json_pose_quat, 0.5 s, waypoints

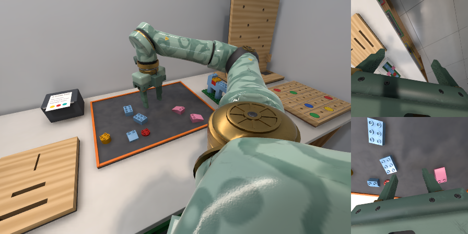R 428 -508 82, 0 -1 -100, -40 -92 1, 58. L 511 110 236, 1 0 -100, 0 100 0, 110. Base. Head -73 39. Camera 206 -82 390, 23 -74 -64, -96 -29 0
{"right": {"position": [0.428, -0.508, 0.082], "rotation": [0.006, 0.979, -0.205, 0.002], "gripper": 0.058}, "left": {"position": [0.511, 0.110, 0.236], "rotation": [0.003, -0.001, 1.000, -0.001], "gripper": 0.110}, "base": [0.000, 0.000, 0.000], "head": [-1.273, 0.688]}

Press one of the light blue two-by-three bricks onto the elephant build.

{"right": {"position": [0.466, -0.464, 0.049], "rotation": [0.006, 0.986, -0.166, 0.002]}}
